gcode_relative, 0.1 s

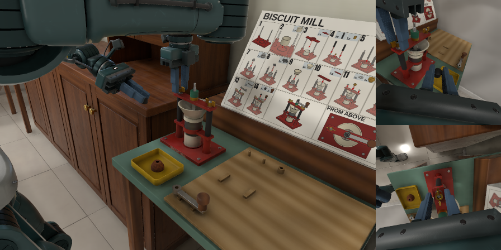R 509 -63 183, 0 -2 -100, 100 -1 0, 28. L 386 -39 179, 28 -86 -42, -95 -32 1, 17. Base. Camera -46 -604 466, 66 59 -47, 68 -73 3

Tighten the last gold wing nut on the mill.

T1 G91 G1 X0.3 Y-7.7 Z2.0 A0.0 B-0.1 C-1.0 S27.6
T2 G91 G1 X0.0 Y0.0 Z0.0 A0.0 B0.0 C0.0 S0.3
